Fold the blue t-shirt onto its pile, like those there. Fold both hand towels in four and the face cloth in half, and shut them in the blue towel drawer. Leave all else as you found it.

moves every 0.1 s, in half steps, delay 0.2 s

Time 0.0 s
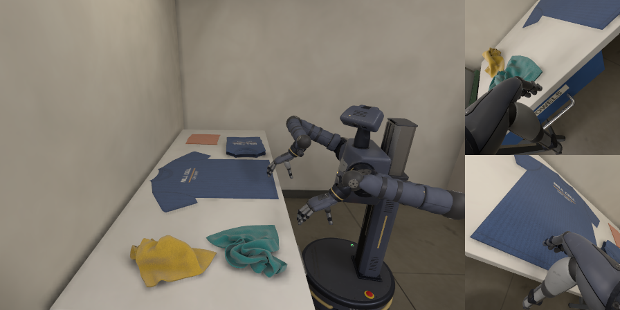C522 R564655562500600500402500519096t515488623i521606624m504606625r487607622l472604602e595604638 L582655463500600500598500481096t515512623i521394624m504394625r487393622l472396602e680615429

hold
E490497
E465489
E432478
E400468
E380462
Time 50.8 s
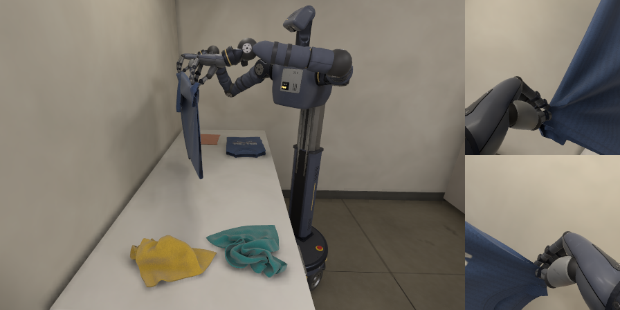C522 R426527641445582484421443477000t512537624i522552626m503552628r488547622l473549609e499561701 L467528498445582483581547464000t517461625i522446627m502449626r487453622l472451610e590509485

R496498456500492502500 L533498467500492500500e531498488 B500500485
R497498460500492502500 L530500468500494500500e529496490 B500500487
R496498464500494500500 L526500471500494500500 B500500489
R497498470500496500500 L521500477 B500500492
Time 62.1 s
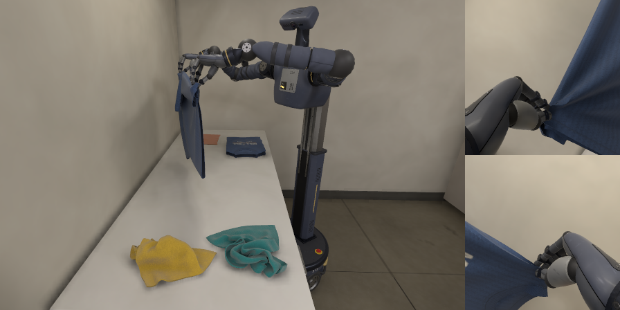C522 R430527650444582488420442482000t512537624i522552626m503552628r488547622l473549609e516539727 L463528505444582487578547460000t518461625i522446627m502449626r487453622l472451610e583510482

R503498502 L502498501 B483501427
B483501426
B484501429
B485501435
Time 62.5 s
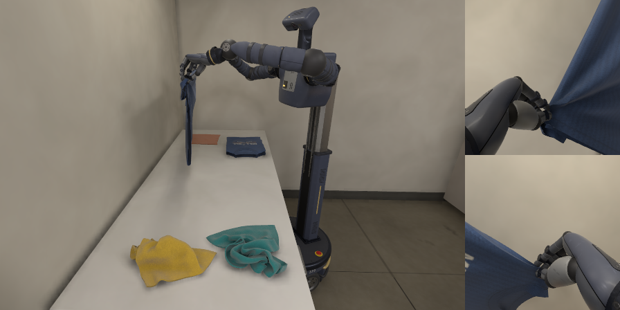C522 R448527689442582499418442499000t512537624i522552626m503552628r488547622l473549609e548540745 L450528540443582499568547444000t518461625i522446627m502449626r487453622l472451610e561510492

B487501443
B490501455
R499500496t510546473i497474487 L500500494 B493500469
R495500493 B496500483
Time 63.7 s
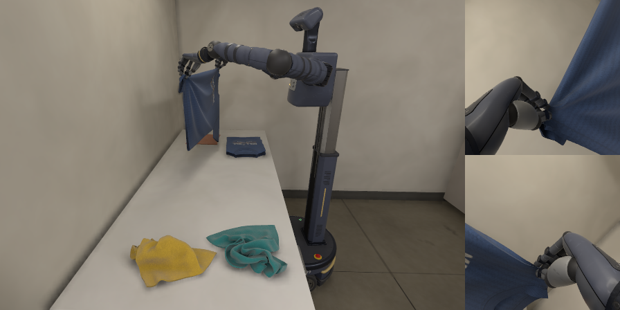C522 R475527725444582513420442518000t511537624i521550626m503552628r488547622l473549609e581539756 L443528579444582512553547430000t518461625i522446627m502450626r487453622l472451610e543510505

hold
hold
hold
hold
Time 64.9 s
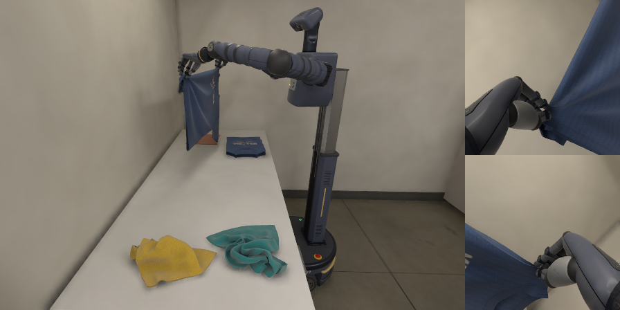C522 R475527724444582513420442518000t511537624i521550626m503552628r488547622l473549609e581539756 L443528579444582512553547430000t518461625i522446627m502450626r487453622l472451610e543510505

hold
hold
hold
hold
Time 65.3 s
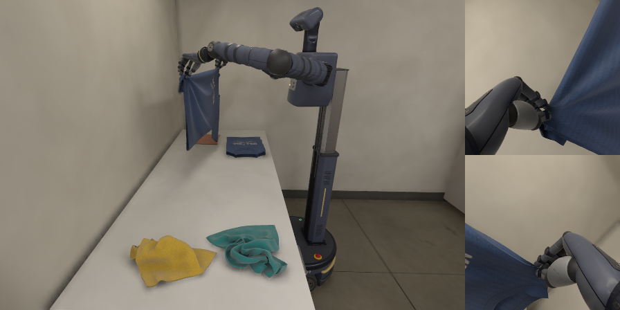C522 R475527724444582513420442518000t511537624i521550626m503552628r488547622l473549609e581539756 L443528579444582512553547430000t518461625i522446627m502450626r487453622l472451610e543510505

hold
hold
hold
R491500486 L495498485
R481500474500498500500 L488498469500498502500
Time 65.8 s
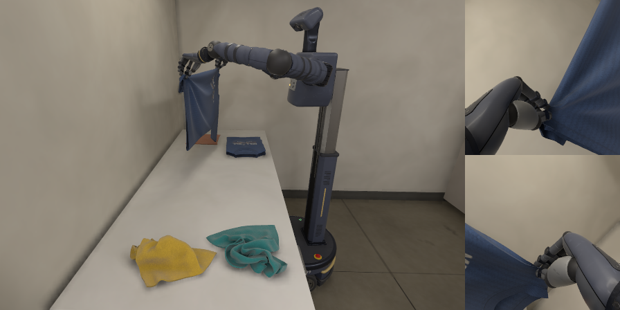C522 R475527724444582513420442518000t511537624i521550626m503552628r488547622l473549609e581539756 L443528579444582512553547430000t518461625i522446627m502450626r487453622l472451610e543510505

R472498466 L482500458
R468502457500498502500 L481502453500498500500
R463500452502496502500 L479502451500496502500
R461500452502496502500 L477500449502496502500
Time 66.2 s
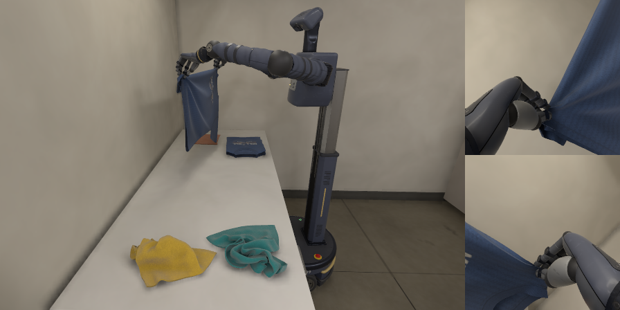C522 R471527719443582512420442517000t511537624i521550626m503552628r488547622l473549609e571542753 L441527573443581512554547430000t518461625i522446627m502450626r487453622l472451610e544512503

R461498450500496502500 L479498443502496502500
R460498443500496502500 L479500439500496502500
R459500441502496502500 L480500437500496502500e507506493
R455500438501496504500 L480500435500496502500
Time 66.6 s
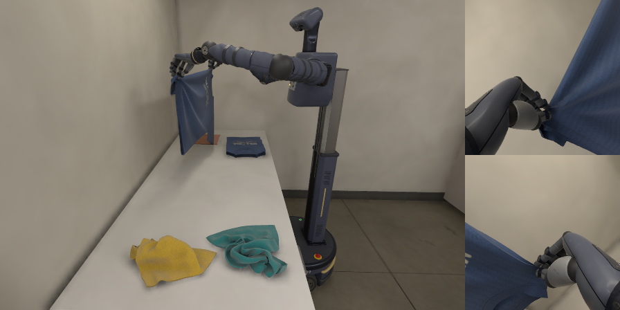C522 R462528708442581510420441515000t511537624i521550626m503552628r488547622l473549609e556549744 L436528561442581510555549432000t518461625i522446627m502450626r487453622l472451610e545515502

R453500438499494504500 L479498433499494504500
R453498438500494502500 L481500433500494502500
R455498438502494502500 L481500433502494502500
R455500436501494504500 L482500433502494502500
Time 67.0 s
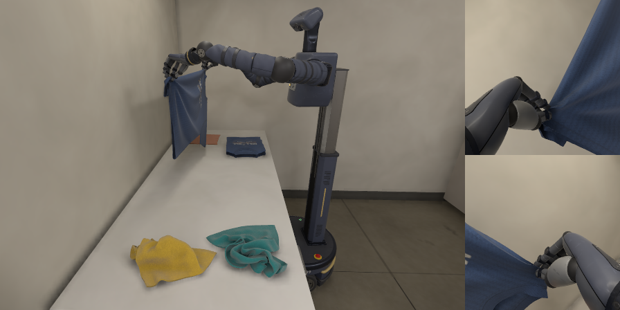C522 R452528694440580508421440511000t511537624i521550626m503552628r488547622l473549609e543553734 L431528547440580508557549434000t518461625i522446627m502450626r487453622l472451610e546517501

R455500436499494504500 L485500432500494502500
R455502436500494502500 L487500432499494504500
R457502439500494502500 L488504435500494502500
R459504441500494502500e470496457 L490504437500494502500e500502502
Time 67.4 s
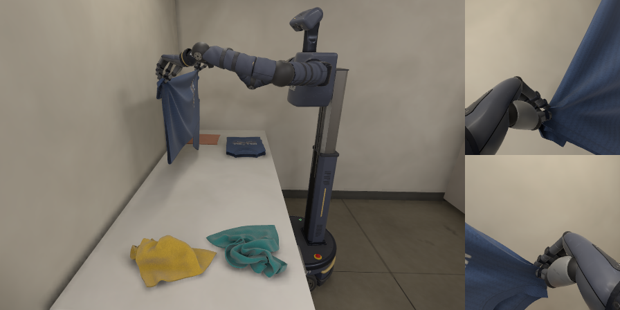C522 R442528681439579506422438508000t511537624i521551626m503552628r488547622l473549609e533554722 L427528532439579506558551437000t518461625i522446627m502450626r487453622l472451610e545520501

R460506443501494504500e473496460 L491504441500492502500e500500502
R461508448501494504500 L493506444500492502500e496502501
R463508450500494502500 L494508446500494502500
R465508450500494502500 L494508448500494502500
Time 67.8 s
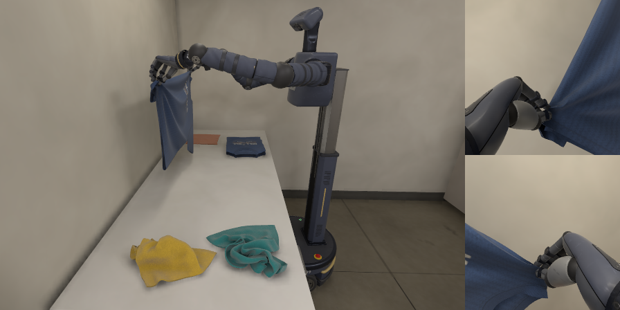C522 R433529667437578504422437504000t511537624i521551626m503552628r488547622l473549609e526553713 L425529519437578503561552440000t518461625i522446627m502450626r487453622l472451610e545521501

R468508453500494502500 L495508452500494502500
R472508458500494502500 L498508457500494502500
R474506464 L499506461
R478506467500496502500 L501506464500496500500
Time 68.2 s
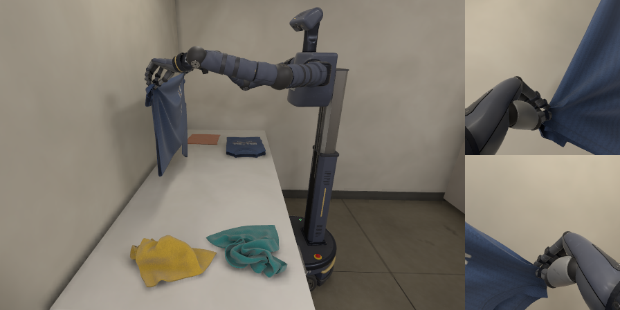C522 R425531657437577501423437501000t511537625i521551626m503552628r488547622l473549609e522552704 L423531508436577501562552442000t518461625i522446627m502450626r487453622l472451610e544523502

R479506471500496502500 L500504469500494500500
R483506474500496500500 L501506474
R491502486 L501502486
R499500496 L501500494
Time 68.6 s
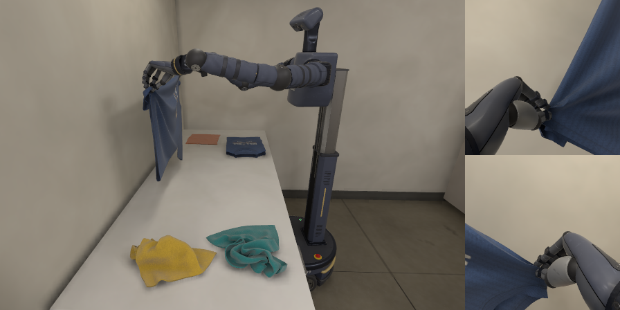C522 R420532649436577499423436498000t511537625i521551626m503552628r488547622l473549609e520552698 L423533501436577499564553444000t518461625i522446627m502450626r487453622l472451610e543523503

hold
hold
hold
hold
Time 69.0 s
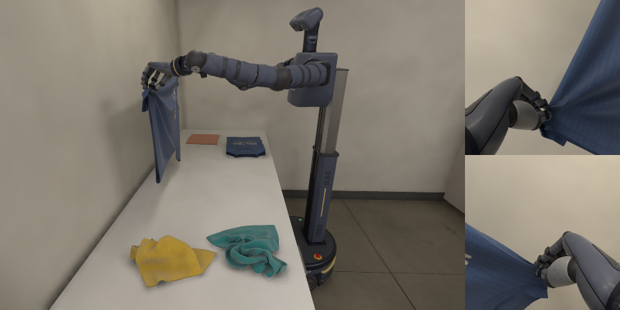C522 R419533648436577499423436498000t511537625i521551626m503552628r488547622l473549609e520551698 L423533499436577498564553444000t518461625i522446627m502450626r487453622l472451610e543523503

R502498502
hold
hold
hold
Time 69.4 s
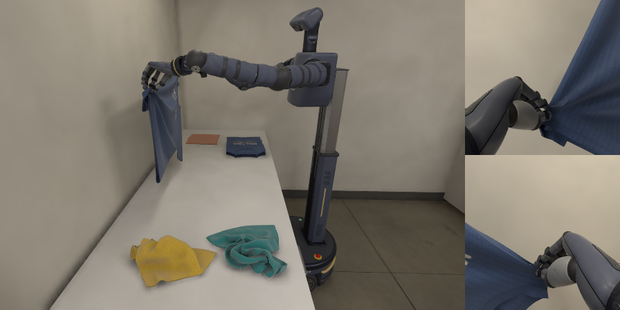C522 R419532648436577499423436498000t511537625i521551626m503552628r488547622l473549609e520551698 L423533499436577498564553444000t518461625i522446627m502450626r487453622l472451610e543523503

hold
R509504498 L505502497
R513508494 L509506494
R518510493 L514512491
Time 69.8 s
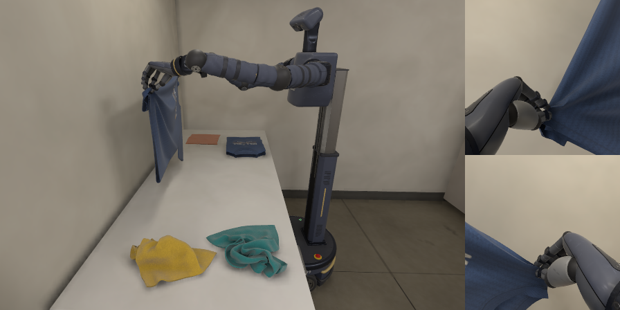C522 R419533648436577499423436498000t511537625i521551626m503552628r488547622l473549609e520552698 L423533499436577498564553444000t518461625i522446627m502450626r487453622l472451610e543524503

R520512492 L518514489
R524516490 L520518490
R528522491500502500500 L522520490500502500500
R532524492e514520513 L524524492
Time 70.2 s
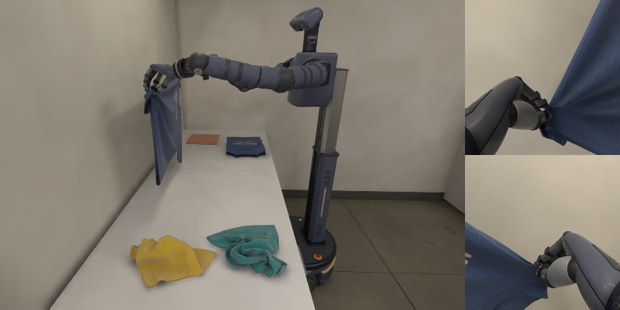C522 R423535646436577499423436498000t511537625i521551626m503552628r488547622l473549609e521555699 L426536497436577498564553444000t518461625i522446627m502450626r487453622l472451610e547526499

R536528493500502500500 L526526493
R542530496 L532532494500502500500e536510474
R547538497500502500500 L536536495500504500500
R554542496500504500500 L538542493
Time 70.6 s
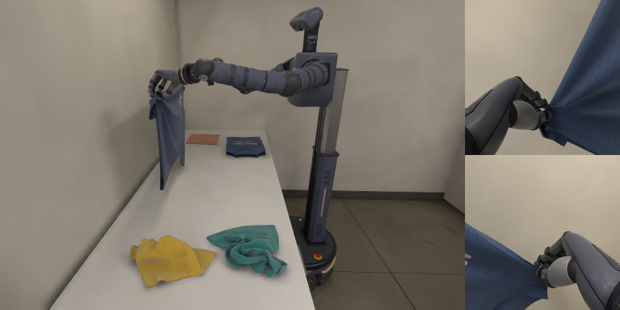C522 R429540645436577500423436499000t511537625i521551626m503552628r488547622l473549609e524559700 L431540496436577499564552444000t518461625i522446627m502450626r487453622l472451610e552529496

R558548495500504500500 L540548496500504500500
R560552495500504500500e535536519 L544550496
R562554498 L545552497500504500500
R562552498500502498500 L547552497
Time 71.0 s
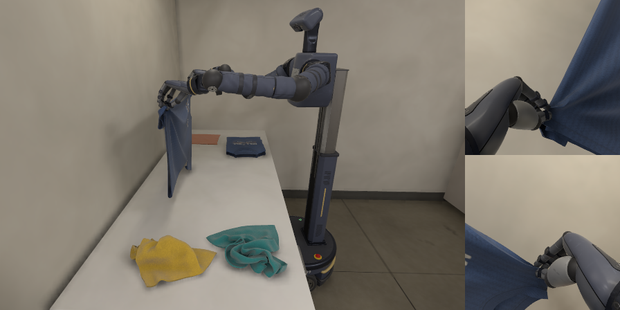C522 R440549644436576501424436501000t511537625i521551626m503552628r488547622l473549609e529567703 L438550495436577500563552442000t518461625i522446627m502450626r487453622l472451610e560532491

R561554500500504498500 L549554499500504500500
R559552499 L547552497
R558552497500502498500 L547552497500502498500
R556552497 L549552497
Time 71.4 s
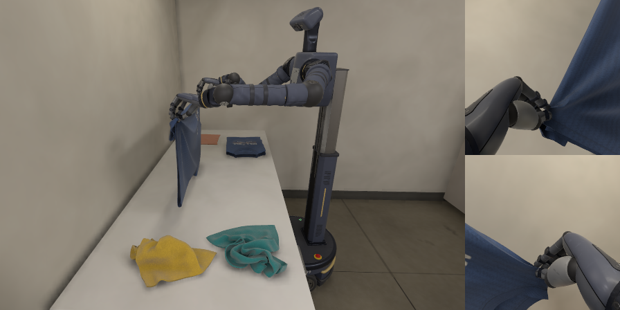C522 R455562643436577502423436503000t511537624i521551626m503552628r488547622l473549609e540577707 L450562494436577502561552440000t518461625i522446627m502450626r487453622l472451610e573537486

R553552498501500496500e536524515 L551552498500500498500
R553552500e535520517 L551550498501500496500
R551548500500500498500e536520515 L549548497e540512494
R549548499501500496500 L547548497e540518496
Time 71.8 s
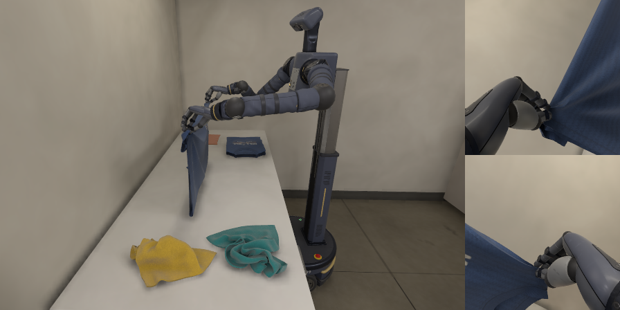C522 R467574643437578503422437503000t511537624i521551626m503552628r488547622l473549609e548583710 L460574494437578502562552441000t518461625i522446627m502450626r487453622l472451610e583538483

R545546499 L547548497498500498500e535516497
R541542498498500498500 L543542498499500496500e529510498
R539538497498500498500 L539540497
R535536499501500496500 L535536499
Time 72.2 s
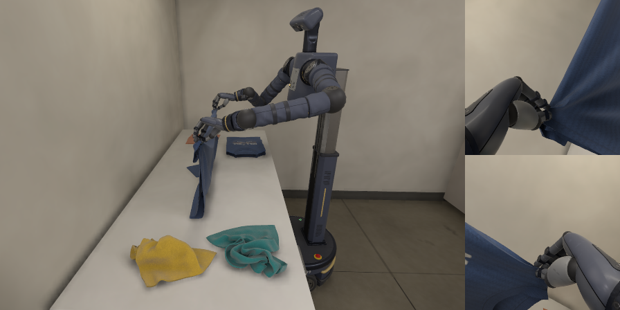C522 R476583643438579503421438503000t511537624i521551626m503552628r488547622l473549609e554586712 L469583493438578502562551440000t518461625i522446627m502450626r487453622l472451610e590541483

R531530500 L531530500500500498500e521502498
R518518501 L518518500e510508500
hold
hold
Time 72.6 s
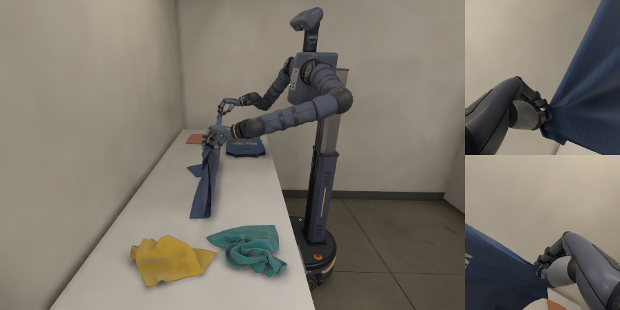C522 R484590642440580503420440503000t511537624i521551626m503552628r488547622l473549609e560589713 L477591493439579502563550440000t518461625i522446627m502450626r487453622l472451610e595541482

hold
hold
hold
hold
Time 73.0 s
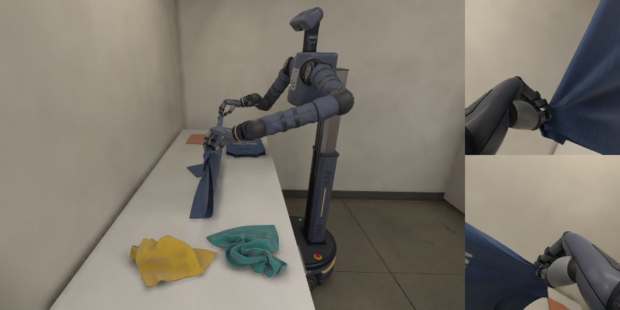C522 R484591642440580503420440503000t511537625i521551626m503552628r488547622l473549609e561589714 L478592493440580502563549440000t518461625i522446627m502450626r487453622l472451610e596542482

hold
hold
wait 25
R510510500 L512508500500502498500
R520522500498502498500 L522518500e514506501
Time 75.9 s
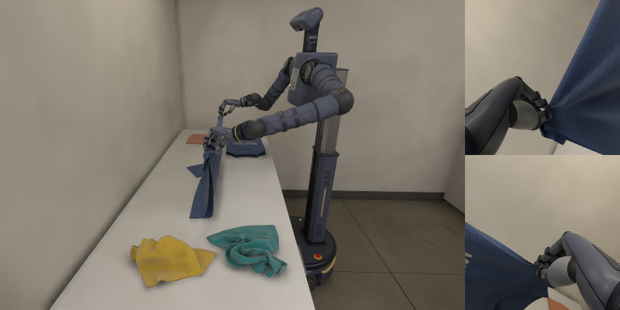C522 R484591642440580503420440503000t511537625i521551626m503552628r488547622l473549609e561589714 L478591493440580502563549440000t518461625i522446627m502450626r487453622l472451610e596542482

R529530500 L531526500e522514502
R533532498500500498500 L535532499498500498500e526516503
R537536497 L537536497e528516503
R539538497500500498500 L539538497500500498500e531522506
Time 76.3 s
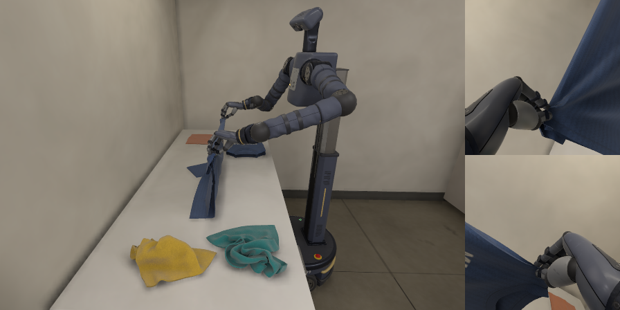C522 R490597642441581503419441504000t511537625i521551626m503552628r488547622l473549609e565591714 L484597493441581502563548440000t518461625i522446627m502450626r487453622l472451610e600544483

R543542498 L543542498500500498500e535534511
R545544499498500498500 L545546499e540542516
R549548499 L549548499500500498500e542550523
R549548499500500498500 L549548497e544554527
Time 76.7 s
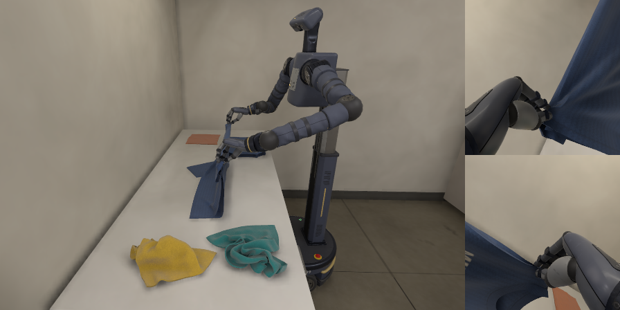C522 R497605641442581503419442504000t511537625i521551626m503552628r488547622l473549609e570593715 L491605492442581502564548440000t518461625i522446627m502450626r487453622l472451610e605548484

R551550500 L551550498e543556531
R551550498 L551550498498500498500e539548530
R551550498 L549550497e535536527
R551550498 L549550497e531530527
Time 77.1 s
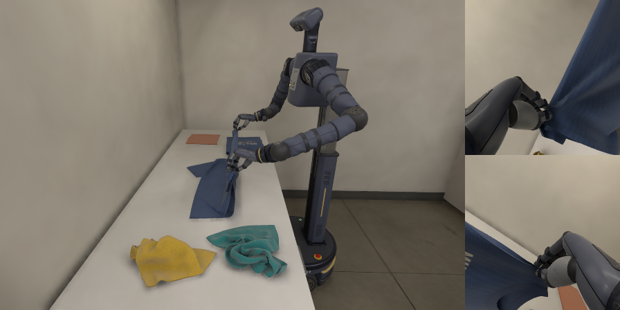C522 R509617641443582502418443504000t511537625i521551626m503552628r488547622l473549609e581595717 L504617492443582502564547440000t518461625i522446627m502450626r487453622l472451610e617562491

R549548499 L549548497e530526524
R547546499 L547546497e526524523
R543544498 L544544496e522522523
R541540498 L541540498e519520520
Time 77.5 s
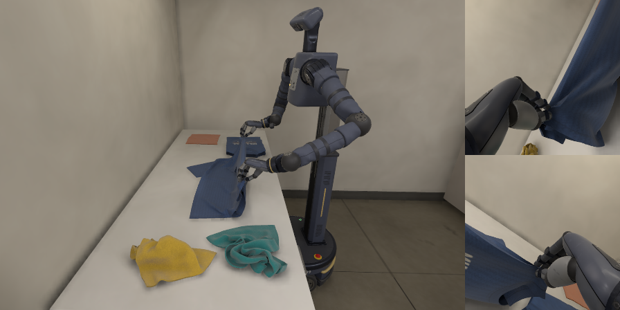C522 R519626641443582502418443504000t511537625i521551626m503552628r488547622l473549609e586595717 L513626492443582502565547439000t518461625i522446627m502450626r487453622l472451610e622567496

R537538497 L537538497e517516518
R533534498 L533534498
R531530500 L529528500
R524524501 L524524501
